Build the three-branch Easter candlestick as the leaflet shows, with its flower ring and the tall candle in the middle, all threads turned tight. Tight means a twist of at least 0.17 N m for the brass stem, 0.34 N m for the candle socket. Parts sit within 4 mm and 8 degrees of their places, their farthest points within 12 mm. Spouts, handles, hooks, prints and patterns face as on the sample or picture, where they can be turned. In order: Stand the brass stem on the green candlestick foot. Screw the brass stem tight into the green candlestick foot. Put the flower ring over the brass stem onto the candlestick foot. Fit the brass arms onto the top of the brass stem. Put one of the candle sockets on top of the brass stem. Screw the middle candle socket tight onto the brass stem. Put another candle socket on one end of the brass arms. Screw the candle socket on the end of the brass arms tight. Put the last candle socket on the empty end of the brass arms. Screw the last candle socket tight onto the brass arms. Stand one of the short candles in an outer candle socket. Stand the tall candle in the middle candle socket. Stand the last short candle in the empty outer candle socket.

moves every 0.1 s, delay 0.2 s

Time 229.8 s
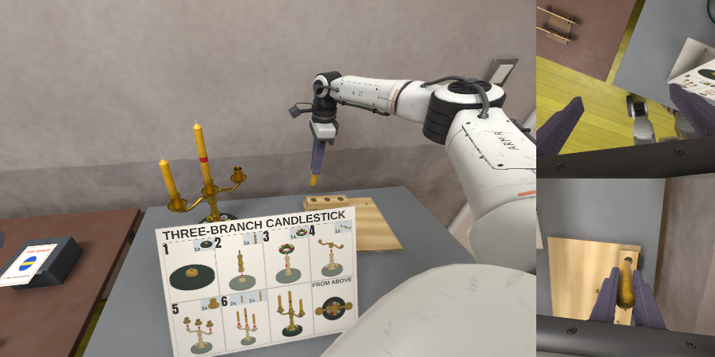C536 R532602400500600500499500600019e570530337 L404557282500600500579500562128e391502209 E462537

R446468489
R445470489
R444472488
R444474488
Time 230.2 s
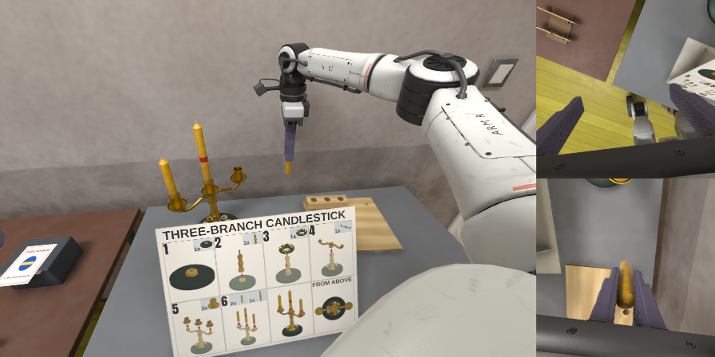C536 R509587395500600500499500600019e554523338 L404557282500600500579500562128e391502209 E462537

R446480489
R451488490
R465500493
R479508496
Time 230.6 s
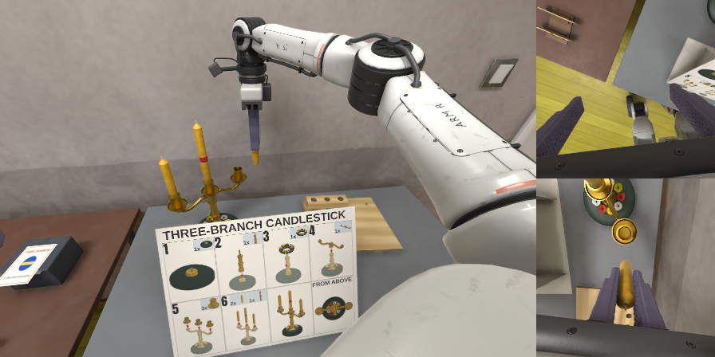C536 R484577390500600500499500600019e532520335 L404557282500600500579500562128e391502209 E462537

R491507499
hold
R500500500
R500500500
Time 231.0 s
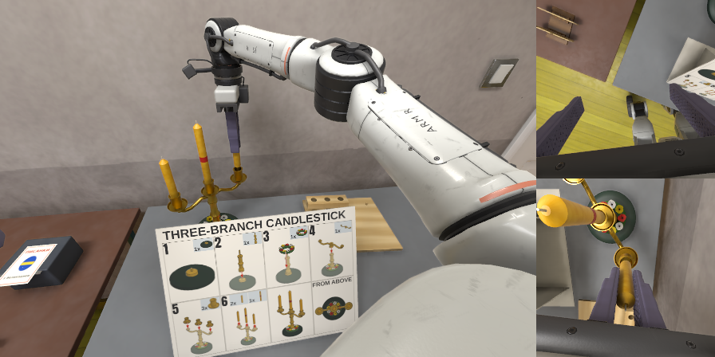C536 R476579388500600500499500600019e527522334 L404557282500600500579500562128e391502209 E462537

hold
R500502500
R501504500
R501504501
R500504501
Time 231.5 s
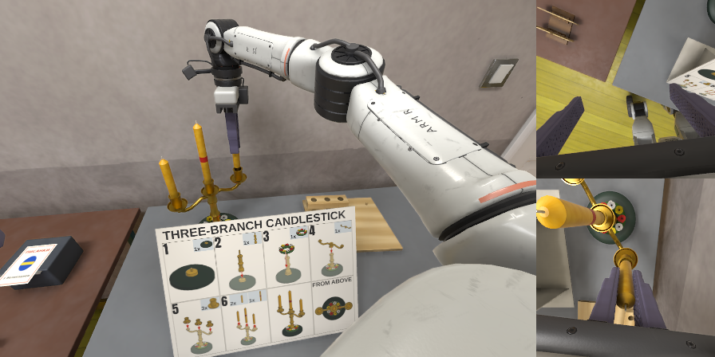C536 R476580388500600500499500600019e527522335 L404557282500600500579500562128e391502209 E462537

R500505500
R500505500
R500504500
R500504500
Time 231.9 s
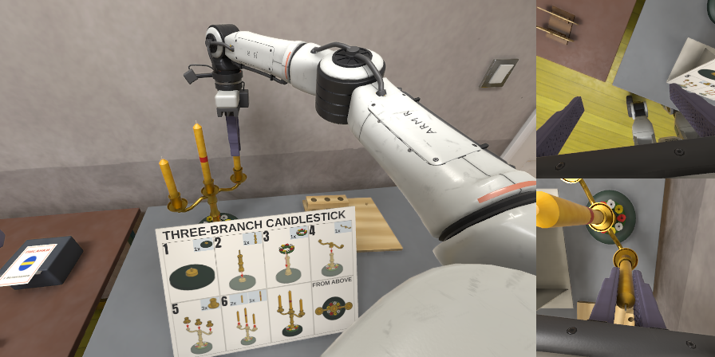C536 R476582389500600500499500600019e528523335 L404557282500600500579500562128e391502209 E462537

R500505500
R500505500
R500507500
R500508500
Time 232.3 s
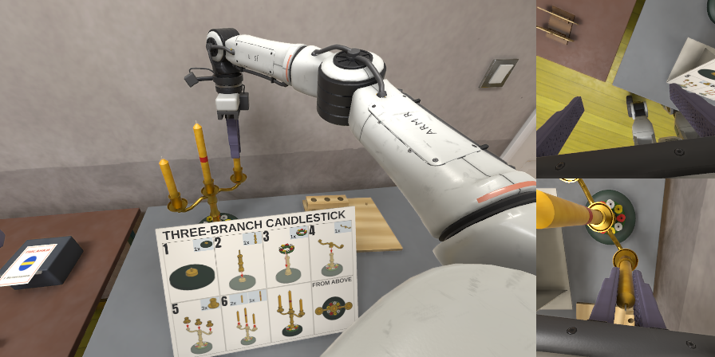C536 R476583389500600500499500600019e528524335 L404557282500600500579500562128e391502209 E462537

hold
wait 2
R500505500
R500507500
R500509500
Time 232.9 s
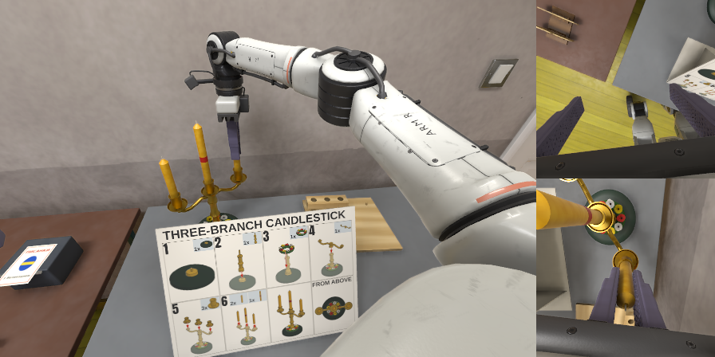C536 R476584389500600500499500600019e529524336 L404557282500600500579500562128e391502209 E462537

R500509500
R500509500
R500509500
R500509500
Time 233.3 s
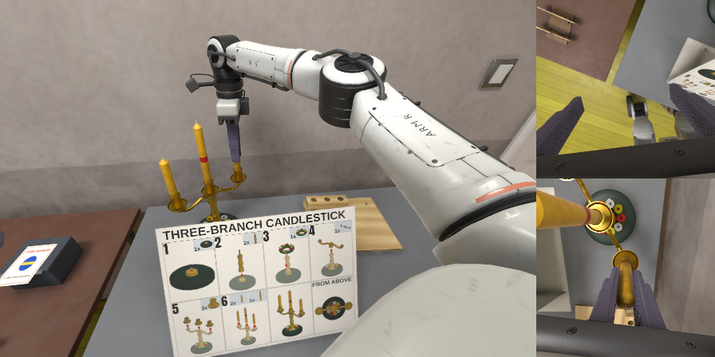C536 R476587389500600500499500600019e529525336 L404557282500600500579500562128e391502209 E462537

R500509500
R500512500
R500514500
R500515500
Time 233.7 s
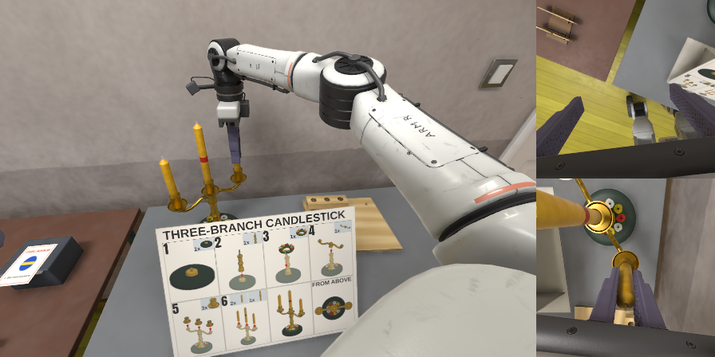C536 R476587389500600500499500600019e529526336 L404557282500600500579500562128e391502210 E462537

hold
hold
R500512501
R500509500499500500517
R500505500
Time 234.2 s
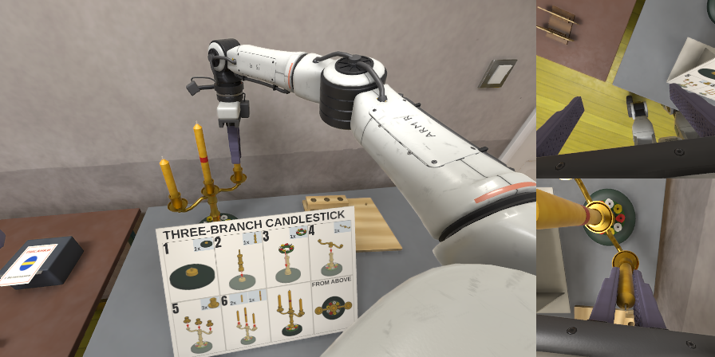C536 R476587389500600500499500600019e529526337 L404557282500600500579500562128e391502210 E462537

R500502500
hold
hold
hold
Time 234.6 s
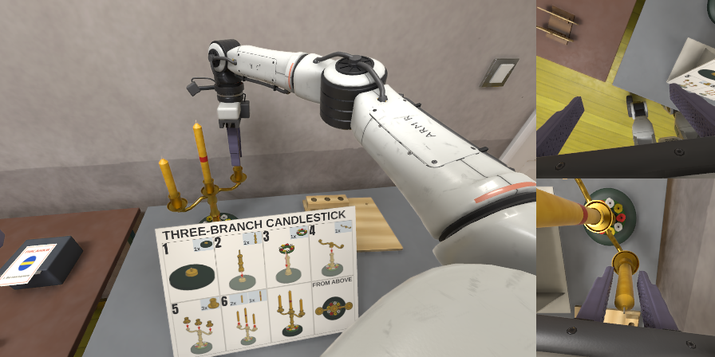C536 R476588389500600500499500600036e530526336 L404557282500600500579500562128e391502209 E462537

hold
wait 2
R511498500
R524495500500500500540
R538491498500500500540
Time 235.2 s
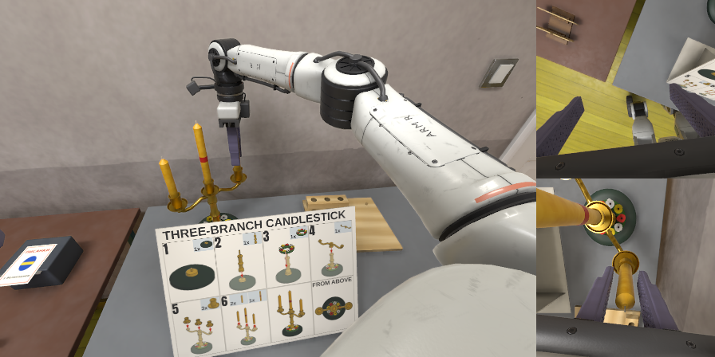C536 R477588388500600500499500600036e532525337 L404557282500600500579500562128e391502209 E462537

R547488493500500500540
R553483486500500500540e560487498
R554479481499500500523
R551479480
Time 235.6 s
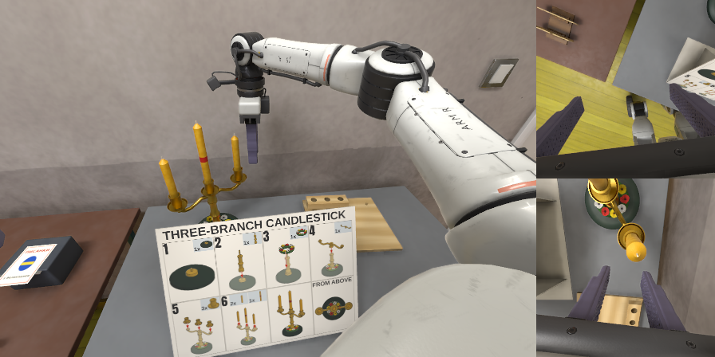C536 R495583387500600501499499600068e556521337 L404557282500600500579500562128e391502209 E462537

R546481482
R535486487
R524491491
R512495495
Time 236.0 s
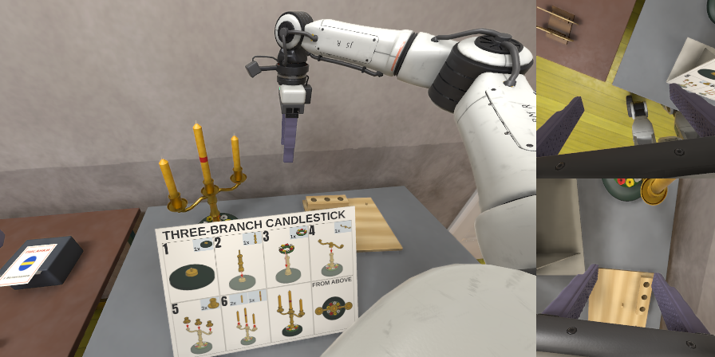C536 R516574379499600501499499600080e576520333 L404557282500600500579500562128e391502209 E462537

hold
hold
hold
hold
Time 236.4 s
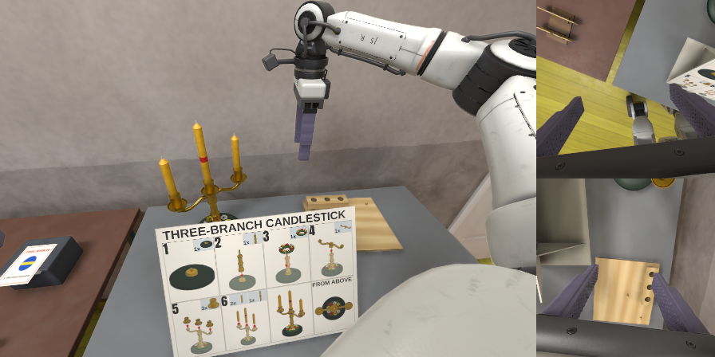C536 R520573377499600500499500600080e579520332 L404557282500600500579500562128e391502209 E462537

hold
hold
hold
hold
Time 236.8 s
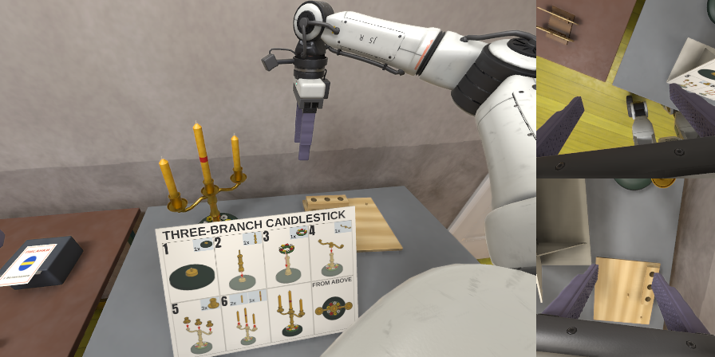C536 R520573377500600500499500600080e579520332 L404557282500600500579500562128e391502209 E462537

hold
hold
hold
hold
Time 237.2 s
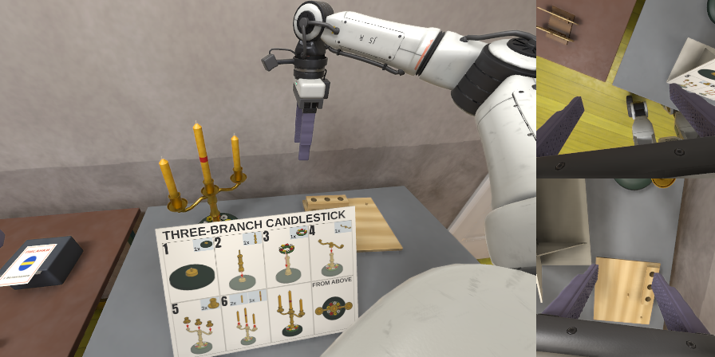C536 R520573377500600500499500600080e579520332 L404557282500600500579500562128e391502209 E462537

done
